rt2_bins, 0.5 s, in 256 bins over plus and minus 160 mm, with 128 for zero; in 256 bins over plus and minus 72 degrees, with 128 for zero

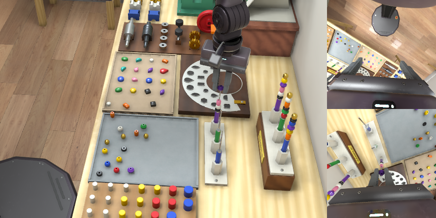R 600 -455 175, 0 0 -100, -72 70 0, 16. L 304 -52 413, 0 0 -100, 0 100 0, 110. Base. Camera 85 -1170 922, 32 65 -69, 90 -43 2

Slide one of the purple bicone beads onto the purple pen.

0 128 128 107 128 128 128 227 128 128 128 128 128 128 0 128 128 128
